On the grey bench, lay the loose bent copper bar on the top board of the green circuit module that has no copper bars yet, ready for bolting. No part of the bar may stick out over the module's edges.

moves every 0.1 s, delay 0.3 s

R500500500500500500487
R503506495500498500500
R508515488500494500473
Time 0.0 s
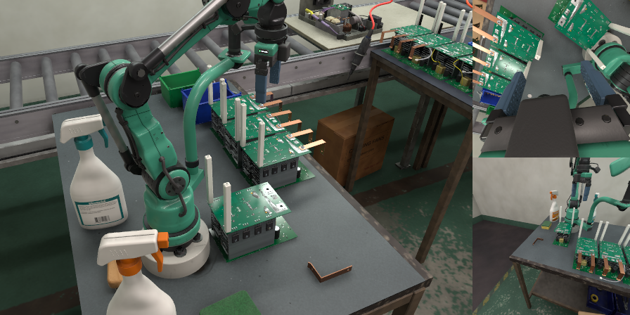C537 R515593428500600500464500407076

R513525480500491500500
R517532474500490500483
R519536471500490500500
R519537470500490500500
R519536470500489500500
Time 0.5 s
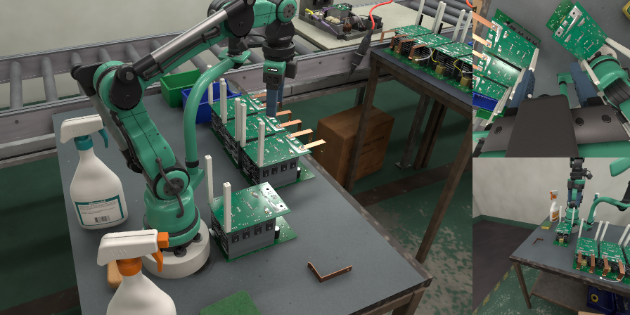C537 R520603421500600500475500403036

R520537470499487500500
R520537469499485499500
R520537469500484499500
R520536470500485500500
R521537470499484500500
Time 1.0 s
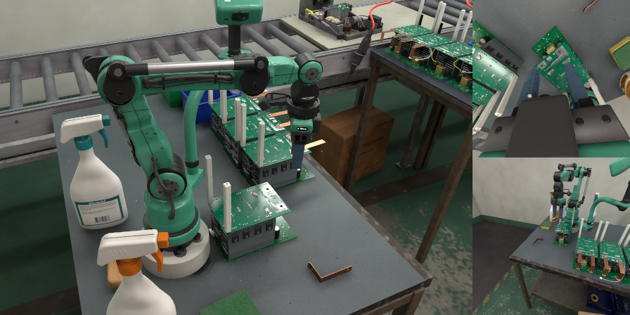C537 R531623404500600500497500400036

R520537470499484500500
R520538470500485500500
R519536472500486500500
R518533474500487499500
R514529478500489499500
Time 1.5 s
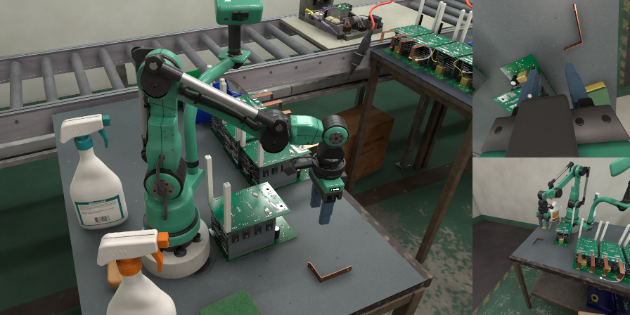C537 R542643388500600500525501403036

R510524484499492500500
R506516491499495500500
hold
hold
hold
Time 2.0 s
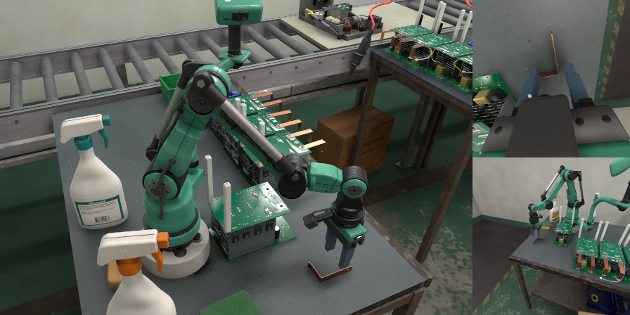C537 R548657379500600500542500409036

hold
R500509499500501500500
R501518498
R501520498500501500500
R500517499500501500487
R500513500
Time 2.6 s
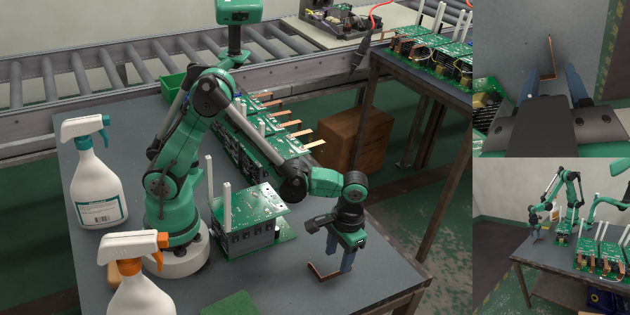C537 R548660378500600500541500409036

R500509500
hold
hold
hold
R500500500500500500478
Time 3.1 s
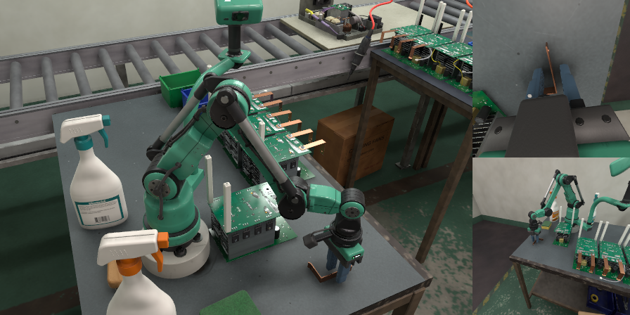C537 R549667378500600500540500409023

hold
hold
hold
hold
hold
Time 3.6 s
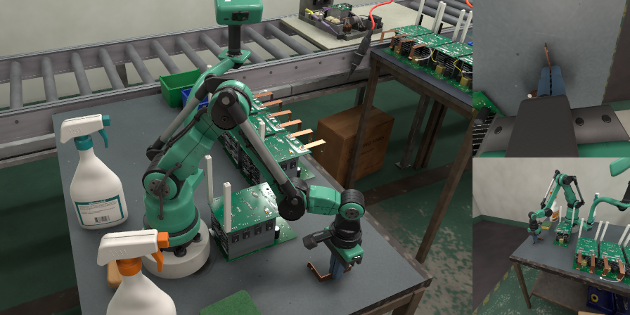C537 R549667378500600500540500409000

R497489501
R493477503
R486468506500501500500
R479462509500502500500
R473460512500502500500
R468459515500502500500
R465461518500503500500
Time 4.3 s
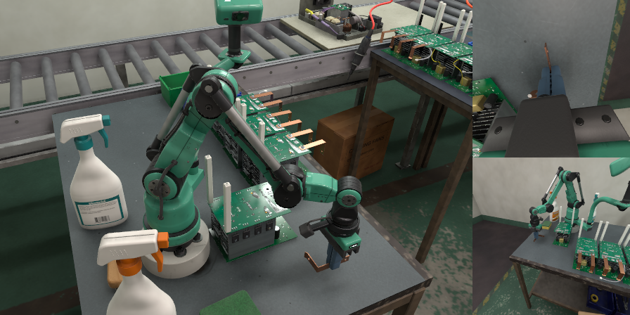C537 R544657380500600500539500408000

R463465519500503501500
R459470522500503501500
R458479524501503500500
R458492525501503500500
R462506522500503500500
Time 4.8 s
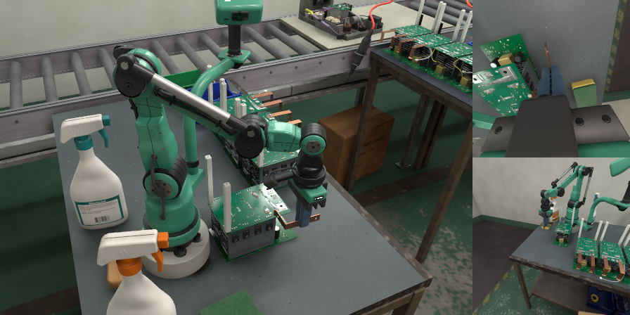C537 R526636388500600500535500406000

R472514516500502501500
R482516510
R492511505
R497504502500501500500
hold
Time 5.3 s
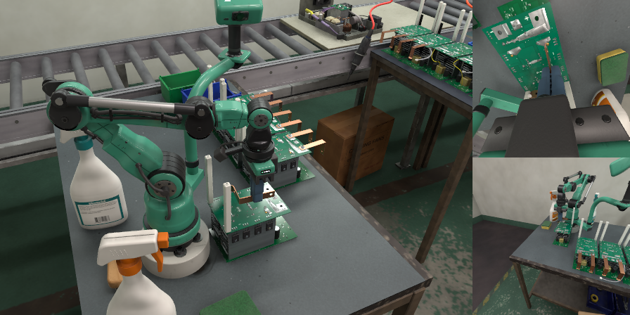C537 R508636399500600500531500405000

hold
R500507500
R500514500
R500514500
R500510500
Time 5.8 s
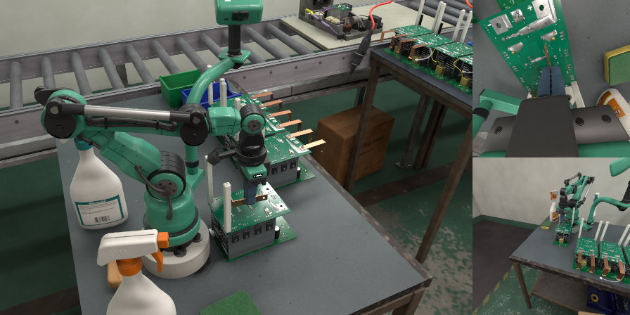C537 R506638399500600500530500405000

R500507500
R500505500
hold
hold
R500501500500500500523
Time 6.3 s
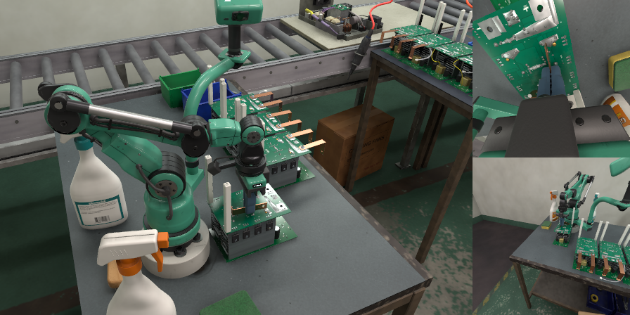C537 R506644399500600500530500405000

hold
hold
hold
hold
hold
R500498500500500500512
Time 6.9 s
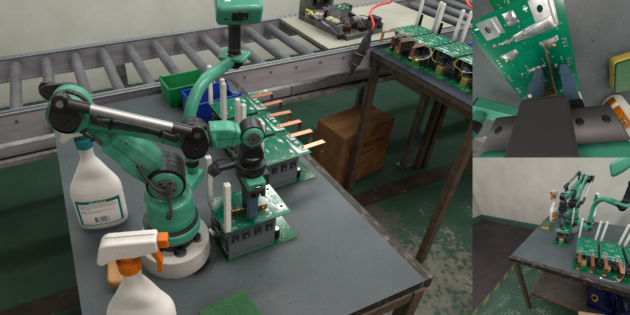C537 R506645399500600500530500405024

R501488500
R501477500500500500517
R500465500
R499457500500500500518
R499458500
